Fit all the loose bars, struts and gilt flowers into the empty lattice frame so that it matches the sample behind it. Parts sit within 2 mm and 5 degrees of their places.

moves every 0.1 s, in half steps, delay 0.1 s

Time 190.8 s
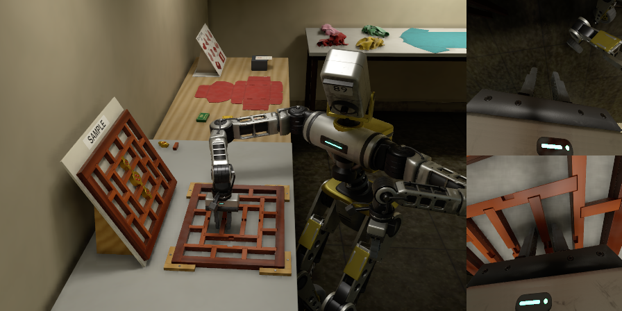C529 R484756593500600500400500509029e483697665 L598735532500600500544500590029e670690527

hold
R499476502e498482499
R499454504
R497452513499502502500
R494462528497506500512
R489476550494512501500
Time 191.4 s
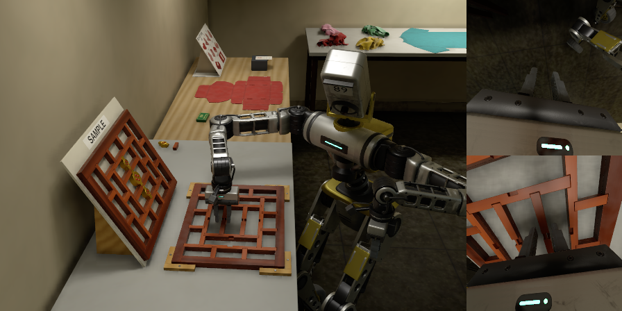C529 R484748595499600500401499510029e482693667 L598735532500600500544500590029e670690527

R483490571492516501515
R477498588492518501500
R471500599492522501511
R466500600489522501500
R463500600490522503500
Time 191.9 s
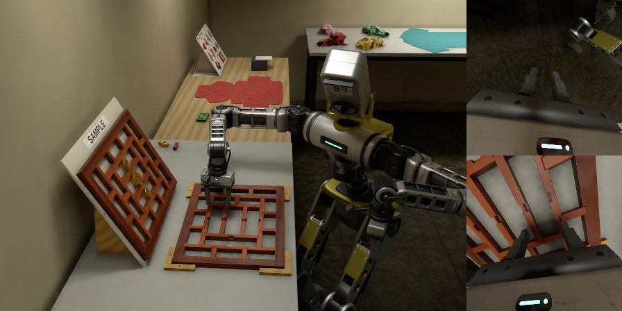C529 R478745615497600493403499526064e484693691 L598735532500600500544500590029e670690527

R460500598490522503500
R455500594489522504500
R451500593491522505500
R448500594491522505500
R443500590491522505500
